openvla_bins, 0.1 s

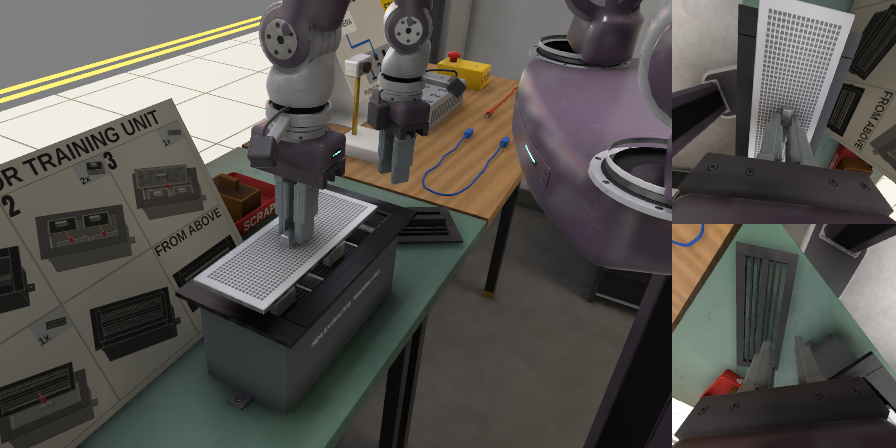R 91 -86 922, -3 85 52, 43 48 -77, 30. L -47 3 687, -5 85 52, -86 -30 40, 11. Base. Camera 549, 4 -85 -52

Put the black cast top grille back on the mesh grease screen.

132 135 141 127 141 136 80 132 127 135 128 128 128 0 128 128 128
